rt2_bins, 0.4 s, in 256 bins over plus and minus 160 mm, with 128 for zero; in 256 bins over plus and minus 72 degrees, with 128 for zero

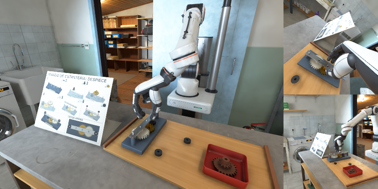R 610 -49 975, 0 1 -100, 3 -100 -1, 29, tips 20 41 176, 34 91 178, 9 91 177, -15 60 80, -31 59 73. Base. Camera 1104 209 1306, -80 -46 -38, -49 87 -2

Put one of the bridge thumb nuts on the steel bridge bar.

0 149 151 135 128 128 165 171 128 126 128 128 130 127 128 130 128 128 125 134 128 127 132 128 128 128
